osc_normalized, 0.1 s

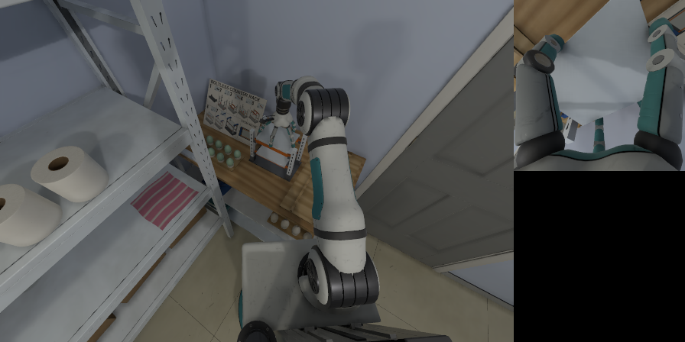R 735 22 225, 0 0 -100, 80 -59 0, 147, tips 0 -85 147, 98 -32 141, 47 64 147, -47 65 147, -96 -31 142. Base. Camera 16 183 952, 57 -4 -82, -6 -100 0

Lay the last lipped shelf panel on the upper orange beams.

[-0.002, -0.002, -0.016, 0.000, 0.000, 0.000, -0.67, 0.000, 0.000, 0.000, 0.000, 0.000, 0.000, 0.008, 0.005, -0.007, -0.007, -0.001, -0.002, 0.000, 0.000, 0.000, 0.000, 0.000, 0.000]
